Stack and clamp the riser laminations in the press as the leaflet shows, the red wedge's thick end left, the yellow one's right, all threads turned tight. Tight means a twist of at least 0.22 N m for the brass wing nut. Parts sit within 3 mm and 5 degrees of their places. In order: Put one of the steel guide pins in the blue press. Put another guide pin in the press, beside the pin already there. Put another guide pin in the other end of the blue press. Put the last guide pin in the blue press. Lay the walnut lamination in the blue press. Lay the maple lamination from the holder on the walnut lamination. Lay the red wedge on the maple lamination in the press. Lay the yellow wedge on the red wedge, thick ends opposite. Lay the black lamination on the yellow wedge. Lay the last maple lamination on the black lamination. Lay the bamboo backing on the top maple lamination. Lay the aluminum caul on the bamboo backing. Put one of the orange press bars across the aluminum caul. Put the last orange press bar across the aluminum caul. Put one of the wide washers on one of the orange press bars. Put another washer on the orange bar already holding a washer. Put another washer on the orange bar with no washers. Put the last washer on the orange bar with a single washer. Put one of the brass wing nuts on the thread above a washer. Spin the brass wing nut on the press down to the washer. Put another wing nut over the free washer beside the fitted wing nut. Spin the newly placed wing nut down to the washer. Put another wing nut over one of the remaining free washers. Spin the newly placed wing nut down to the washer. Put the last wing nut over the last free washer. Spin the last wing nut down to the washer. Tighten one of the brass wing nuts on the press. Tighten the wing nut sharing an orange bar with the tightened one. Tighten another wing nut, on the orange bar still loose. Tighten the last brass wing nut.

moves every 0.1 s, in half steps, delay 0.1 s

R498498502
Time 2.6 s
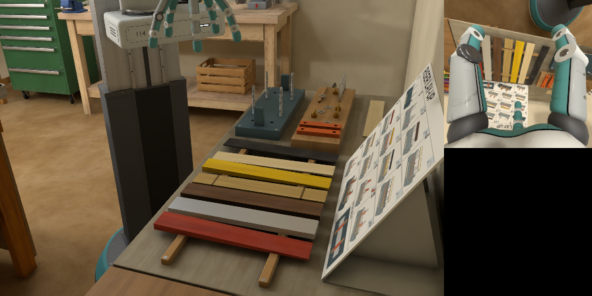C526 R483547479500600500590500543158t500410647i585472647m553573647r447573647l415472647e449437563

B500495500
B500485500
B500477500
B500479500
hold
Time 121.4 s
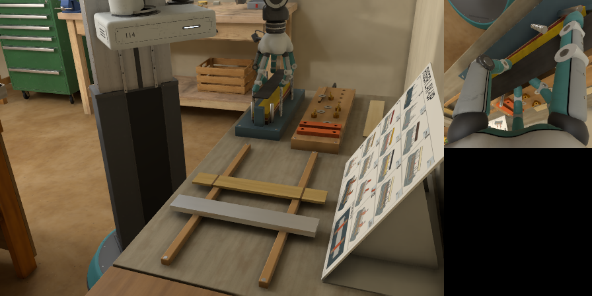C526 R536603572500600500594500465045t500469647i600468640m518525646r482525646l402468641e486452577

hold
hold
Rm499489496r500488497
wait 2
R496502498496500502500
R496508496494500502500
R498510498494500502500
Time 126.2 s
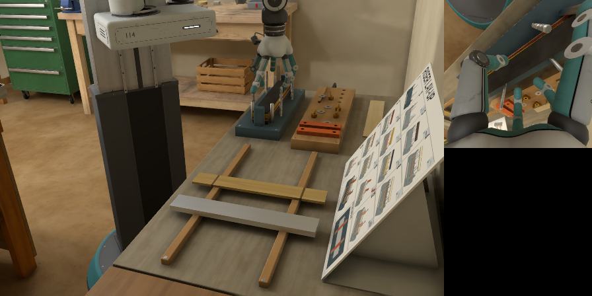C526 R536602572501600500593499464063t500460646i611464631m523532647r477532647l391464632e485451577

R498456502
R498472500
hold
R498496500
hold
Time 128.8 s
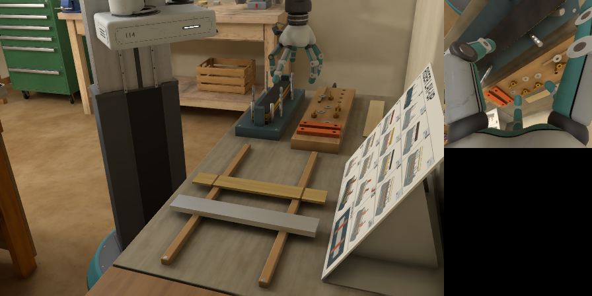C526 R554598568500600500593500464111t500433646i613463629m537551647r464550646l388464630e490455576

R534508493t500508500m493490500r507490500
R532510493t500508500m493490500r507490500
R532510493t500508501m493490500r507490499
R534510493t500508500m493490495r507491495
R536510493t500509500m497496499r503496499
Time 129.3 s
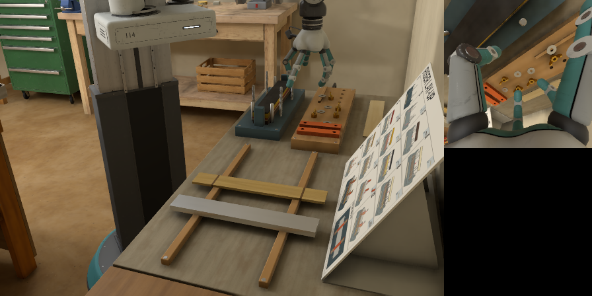C526 R564601566500600500593500464080t500445647i613463629m527536646r474536645l388464630e497461574

R534510495t500510500m497497497r502497497
R532508495t500511497m499498498
R534508493t500501500m499498499r501498499
R534510493t500503499i498501502m497495497r503496497l502501501
R534510493t500504497i501500500m500500499r500500499l499500499
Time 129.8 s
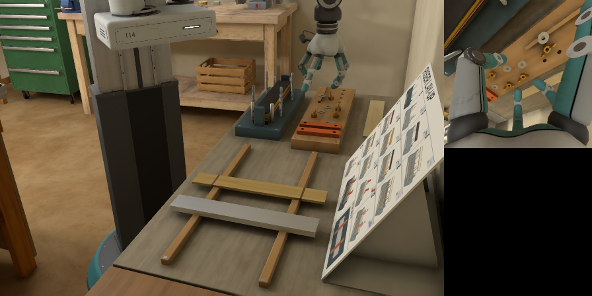C526 R574604564500600500593500464067t500454646i613463629m524532643r477532642l388464630e503468573

R534508493t500507498i499500501m499499499r501498499l499500500
R532508493t500510497i496501504m497497499r503496499l502501502
R532510493t500500499i499500500m500501500r500501500l500499500
R534510493498500500500t500499498i503499498m501502500
R534510495r498503501l496499496
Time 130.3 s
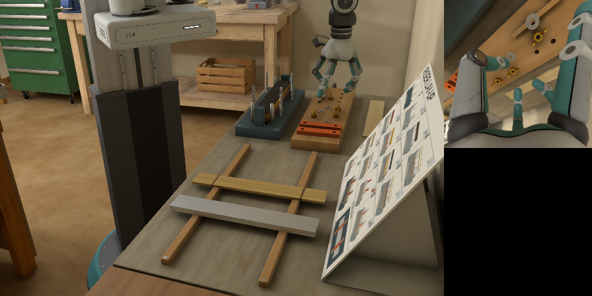C526 R584607562500600500593500464060t500461642i610464632m522531641r478530641l390464631e508476572

R534510495l498500498
R534508493t500499500i502500498l499500499
R534508493l497499497
R534508493
R532510493l497499497
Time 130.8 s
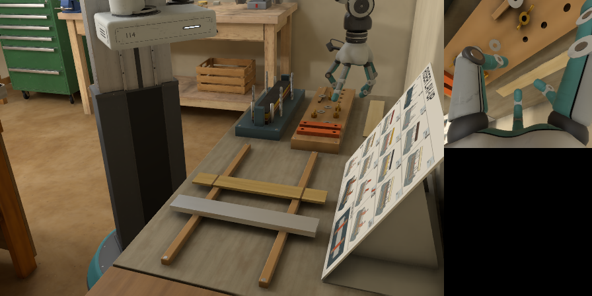C526 R593610560500600500593500464063t500460642i613464629m523532641r477532642l389464631e512484572

R534510493
R534510495
R534508495
R532508493
R532510493
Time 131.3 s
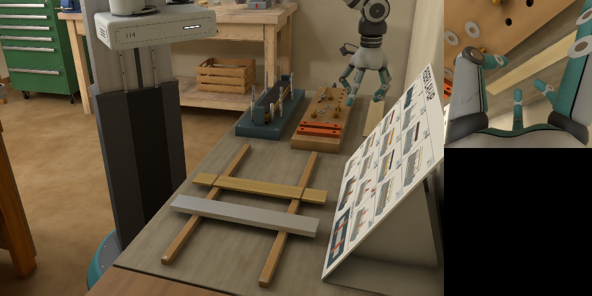C526 R604613558500600500593500464063t500460642i613464629m523532641r477532642l389464631e517498570

R532514493
R532518495
R522524497
R510530498
R502528500
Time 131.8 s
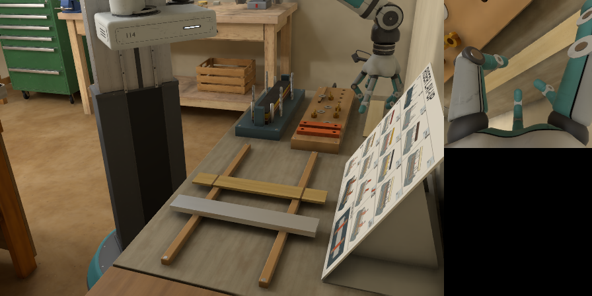C526 R612620557500600500593500464063t500460642i613464629m523532641r477532642l389464631e520513570

R498522500
R498512500
hold
hold
hold
hold
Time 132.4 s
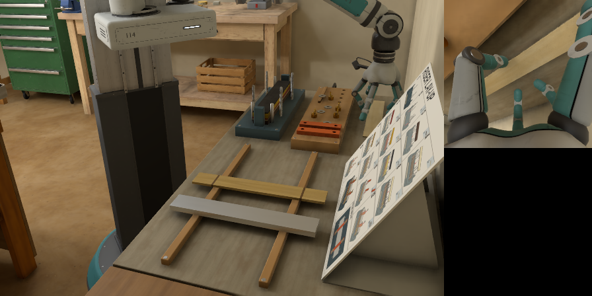C526 R612623557500600500593500464063t500460642i613464629m523532641r477532642l389464631e521516570

hold
hold
R496496502
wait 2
R496496500
hold
Rt500503498m499498498r500499498
R496502502t500504497m499499500r500500499
R496508502t500504498i498500502m498497499r501498499l500500499
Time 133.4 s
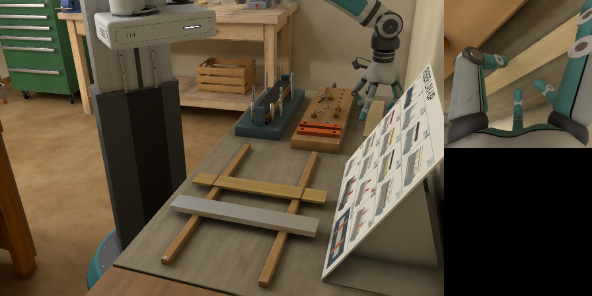C526 R612623557500600500593500464061t500461641i613464629m523531641r477531641l389464631e521516570

R494516502t500500499i500500501m499499498r501499498l499499499
R494520502t500501500m500499500r501499500
R496520502t500502500i498501502m499498499r502498499l498499498
R498516502t500500499i499500500m500500498r500500498l498500498
R496512502t500503495i501499499m498497494r502497494
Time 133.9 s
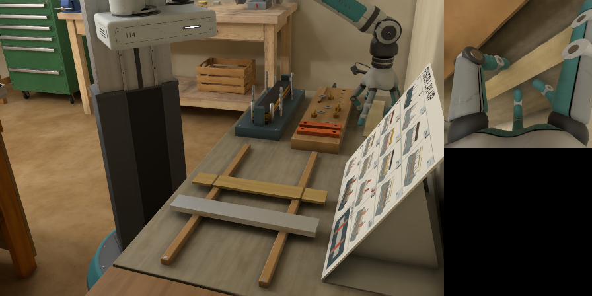C526 R612629557500600500593500464056t500465639i611464631m522529640r479530640l389463630e521520570

R494510502t500503494
Rt500503498m499500500r500500501
Ri501500499m499498500r501498500l502500502
Rt500504500i496501503m497497500r503497500l506502505
Ri493503506m497497498r503497498
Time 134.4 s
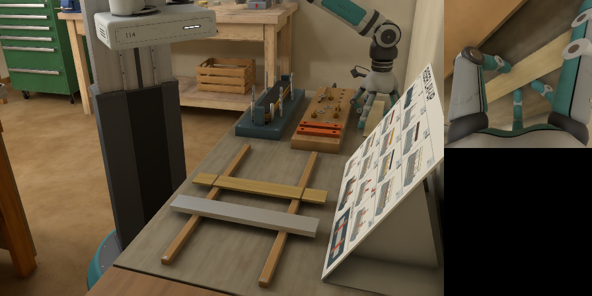C526 R612630557500600500593500464049t500468634i612463630m520526635r480526635l388464630e521521570

Rt500503498i494502505l506502505
Rt500501499i494502505m499499499r500499499l506502505
Ri494502505r500499499l506502505
Rt500501499i495502504m500498499
Rt500502499i497501502l503501502
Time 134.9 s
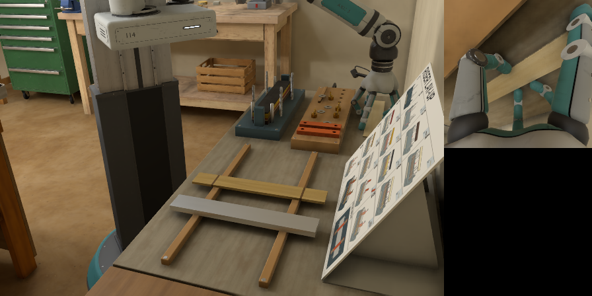C526 R612630557500600500593500464046t500469634i606466636m518526634r482525634l395466636e521521570

R496500500i499500500r500498499l501500501
R496498500t500502499i498500501
R496484500t500503498i495501504m500497498r500497498l503501502
R496462500i494502504m499497498l502500501
R494434502t500506496i494502504m498495496r502495496l502501501
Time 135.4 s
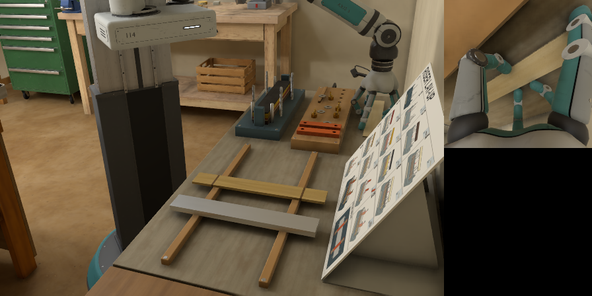C526 R611629557500600500593500464046t500469634i604466637m518525634r482525634l396466637e521520570

R484420504i497502502r502495497l504502503
R462430509i494502503l506503504
R440450512i494503504l506503504
R425458516i494503504
R411456517i494503504l505502503
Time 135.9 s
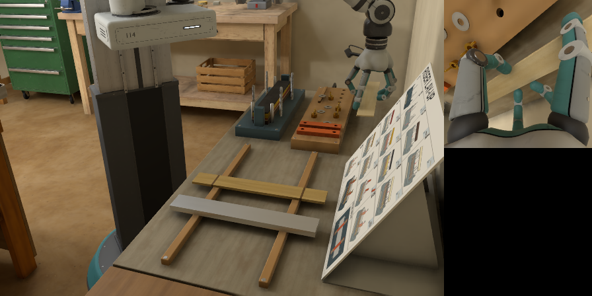C526 R604613558500600499593499464046t500469633i597467641m518525633r482525633l401467640e517497571

R399454521
R389452523i497503502l505503503
R385452523
R383452523
R381452524i498503501m499494497r501494497l504503503
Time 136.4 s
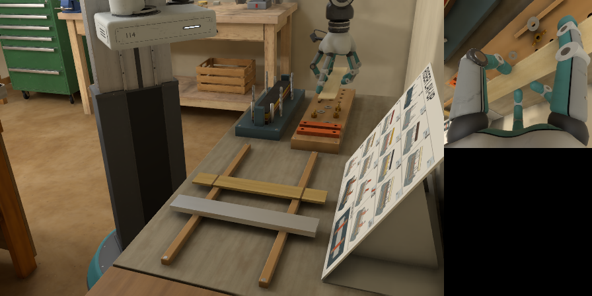C526 R577601564501600499593499464046t500469633i594467643m518526633r482526633l404467642e502468573

R381460524
R381472524
R389490523i496503502l502503501
R405506519502498502500
R434520512i495504503
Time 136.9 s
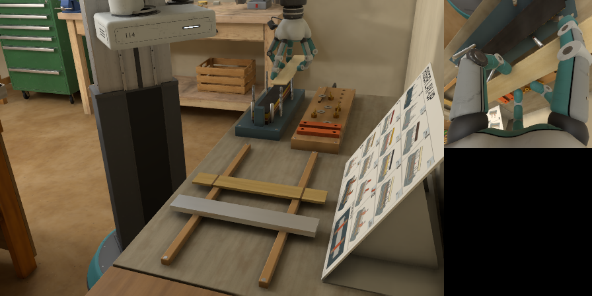C526 R543593570501600499594499465046t500469633i593467643m518526633r482526633l406467643e481448577

R458528507l503503502
R478534503l504504503
R492536502
R496532502
R496526500t500506496l503503502
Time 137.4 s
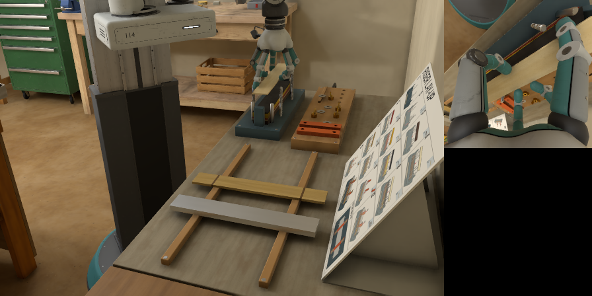C526 R536602572500600500594500465046t500470633i592468643m518526633r482526633l406467643e485451577

R498514500
hold
Rm500493498r500494498l502503501
hold
hold
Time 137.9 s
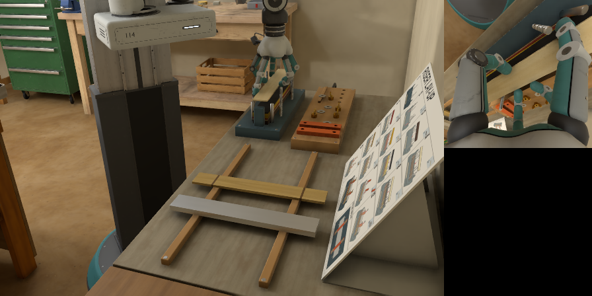C526 R536605572500600500594500465046t500470633i592468644m518526633r482526633l407467643e487452577

Rl504504502
hold
hold
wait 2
R498500498
hold
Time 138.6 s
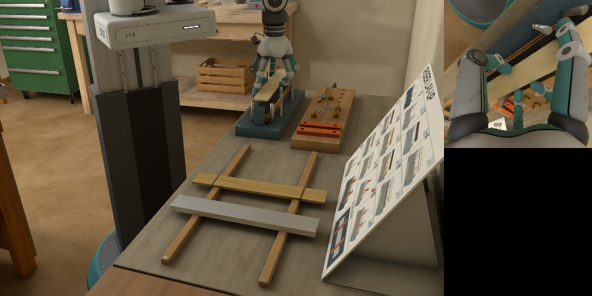C526 R536605572500600500594500465046t500470633i591468644m518526633r482526633l408468643e487452577

hold
hold
R498504500494502502500
R498508500490502504500
R498510502
R498510502m501492497r499493497
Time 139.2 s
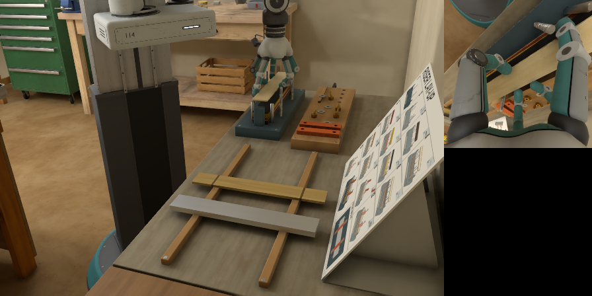C526 R536606572498600496593500464046t500470632i591468644m518526633r482526633l408468643e488453578

R498506502
R498502502
R498502502
R498504502502500498500
R498506500504500498500
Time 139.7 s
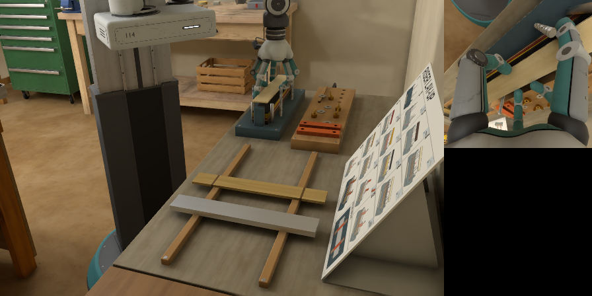C526 R536608572498600496593500464046t500470633i591468644m518526633r482526633l408468643e490455578

R498506498504500498500
R498506498504500498500
R498506500
R498504500
hold
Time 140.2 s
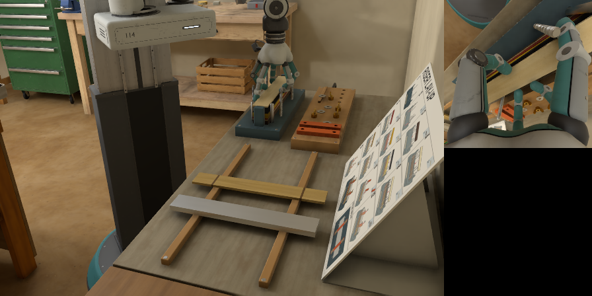C526 R536610572499600499593500464046t500470633i591468644m518526633r482526633l408468643e491456577

hold
hold
R496504500
R496510500
R498512500
R498510500
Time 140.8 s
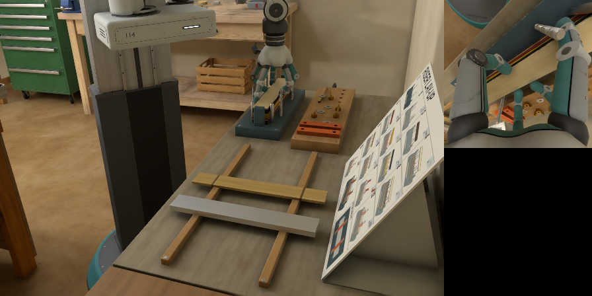C526 R536612572499600499593500464046t500470633i591468644m518526633r482526633l409468643e492457577

R498506500
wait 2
Rt500504498i498503501m500495498r500495498l502502501
Rt500501499i499501500m500498499r500498499l501501500
Rt500500501i501500500m500500501r500500501l499500500
Rt500499501i500500501m501501501r499501501l499500500
Rt500499502i500500501m501501502r499501502
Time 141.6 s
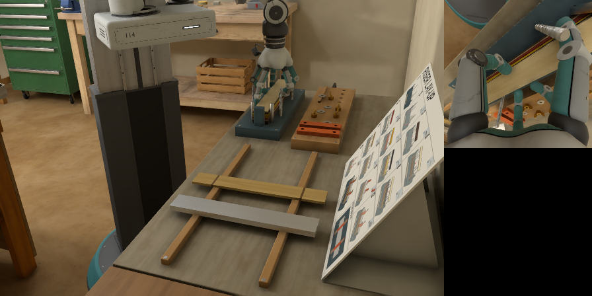C526 R536613572500600499593500464047t500470633i592467643m518527634r482527634l408467643e493458576

Rt500498502m501501502r499501502l501501500
Rt500496505i499501500m503503506r498503505
Rt500494506i506500496m505506508r495506508l495500497
Rt500495506i510500494m507508510r494507509l489499494
Rt500496503i519497487m508510509r496504504l480496487
Ri516497489m508510508r499500501l486497491
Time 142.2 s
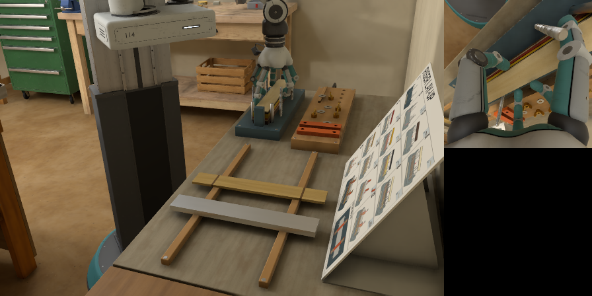C526 R536613572500600499593499464056t500464639i596467641m519527638r477532642l405467641e493457577

Ri510497492m501501500r500499499
R498496500t500499500i505498496m498497497l495499496
R498484500
R498468500t500498501l497499497
R496446500t500499501
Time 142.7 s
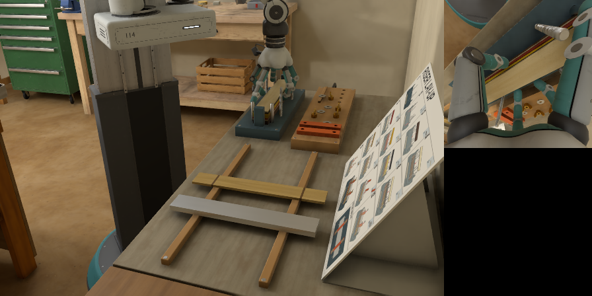C526 R536612572500600499593500464063t500461641i612463630m523533642r476532642l389464631e493457577

R496430500
R498428500
R498434502
R498452502
R498470500
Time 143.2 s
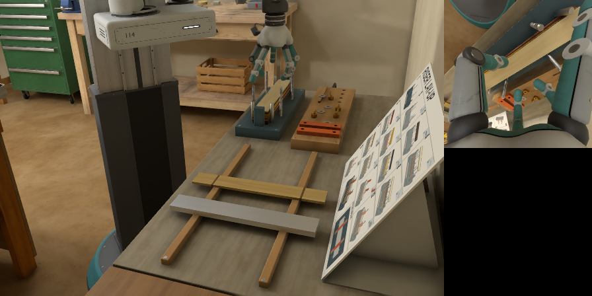C526 R536594572500600499593500464063t500460642i612463630m523532642r476532642l387463629e478446578

R498486500
hold
hold
Rt500499500
Rt500493504m504506503r496505503
Rt500477508m514518507r487518507
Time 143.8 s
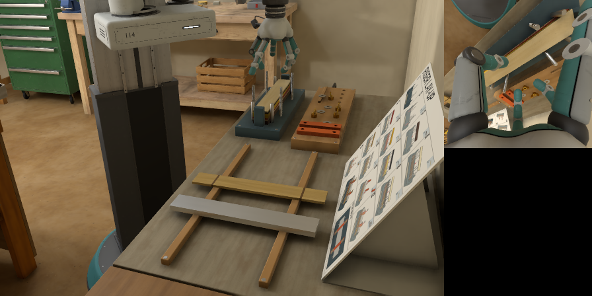C526 R536592572500600499593500464064t500460642i612463630m523532642r476532642l387463629e477446578

Rt500463507m522530507r477532506
Rt500461502m523531503r476533502
Rt500473498m518525498r484522498
Rt500484497r491513497
Rt500492498
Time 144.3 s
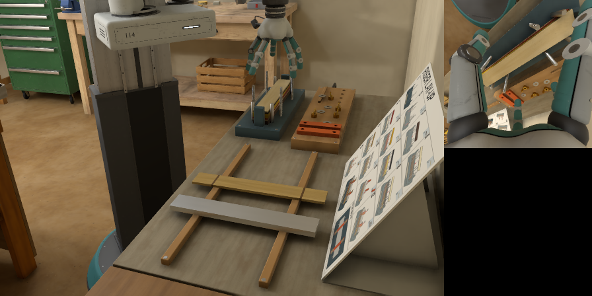C526 R536592572500600499593500464157t500413648i612463630m551570648r450569648l387463629e477446578

hold
Rt500499500
R496498494500496500500t500507500m498498500r502497500
R495498480500492500500t500511500m496495500r504494500
R491498466500488500500t500512500m495492500r506492500
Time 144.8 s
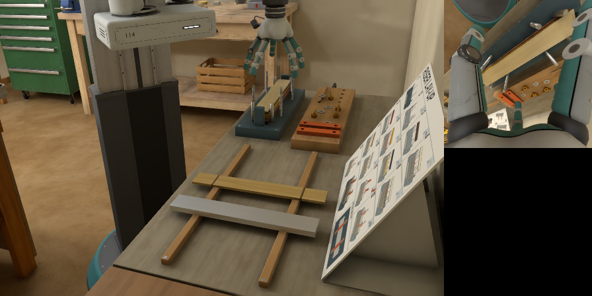C526 R536592571499600499594500466158t500413647i612463630m551571647r449571647l387463629e477446578

R487498452500482500500t500510499m494492499r506492499
R488500444500478500500t500507500m494491500r506492500
R488500444500478500500t500506500m494491500r506491500
R486498444500478500500t500505500m494491500r506491500
R486498444500478500500t500505500m493491500r507491500
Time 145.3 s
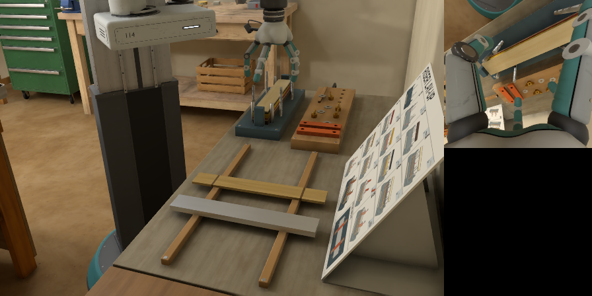C526 R533592557499600500599500484128t500427647i612463630m542558647r458558647l387463629e476446572

R486500444498478500500t500506500m493491500r507491500
R486502444498478500500t500507500m493491500r507491500
R486502444500478500500t500508500m493491500r507490500
R486504444500478500500t500508500m493491500r507490500
R486508444498478500500t500508500m493490500r507490500
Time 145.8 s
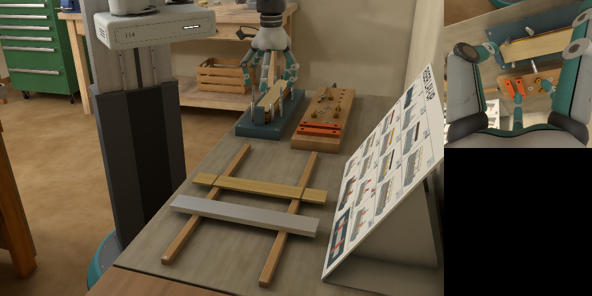C526 R530593542500600500600500506099t500437647i612463630m533545647r468545647l387463629e475446565

R488508446498478500500t500508500m493490500r507490500
R488510446500478500500t500508500m494491500r504495500
R486512444500480500500t500509500m497496500r503496500
R486514444498480500500t500510500m498497500r502497500
R486514446498478500500t500511500
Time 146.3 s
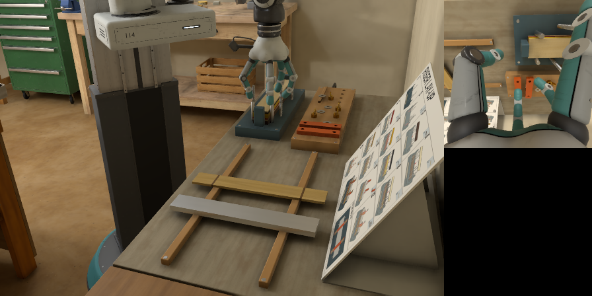C526 R527596526500600500597500526074t500450647i612463630m524533647r475535647l387463629e476449557

R486514444498478500500t500502499m498497499r502497499l500500501
R484514443500478500500t500505498i498501502m496495498r504495498l502501503
R486514444500478500500t500503500i500500499m499500500r500499500l500500501
R486514446498478500500t500503500i500500499m499500500r500499500
R488512446498478498500t500505500i499500500m499498500r501498500l501500501
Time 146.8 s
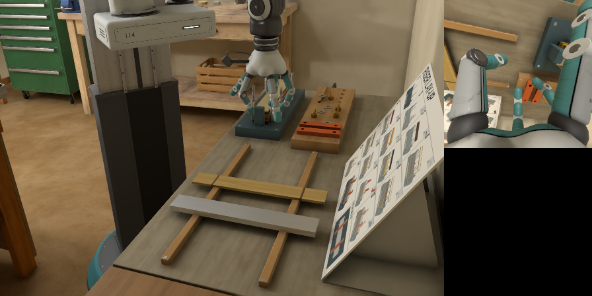C526 R523601509500600500588500548062t500459646i611464630m522531646r477531646l388464630e477455546

R486514444500478500500t500501500i502500499m502501500r499502500l499500499
R486514444500478500500i501500500
R486514446498478500500i501500499
R486514446498478500500l498499498
R486514444500478500500
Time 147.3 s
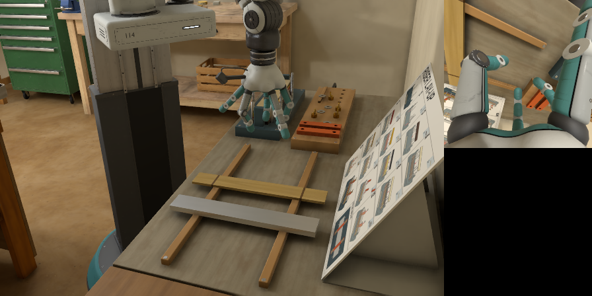C526 R520605495500600500577500564063t500460646i612464630m524532646r477532646l389464631e477459539

R486514444500478500500i503499497
R486514444498478500500i504499496l499500499
R486512446498480500500i504499496
R486514446500480500500i504499496
R486514444500478498500
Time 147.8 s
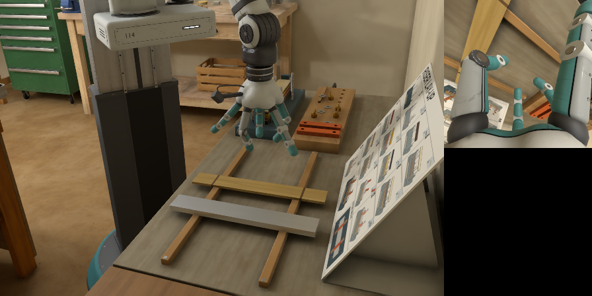C526 R517609479500600500562500578063t500460646i610465632m524532646r476532646l387464629e477466530

R486514444498478498500i504499496
R486514446498478500500
R486514446498478500500i504499496
R488514448500478500500
R487516452500480500500
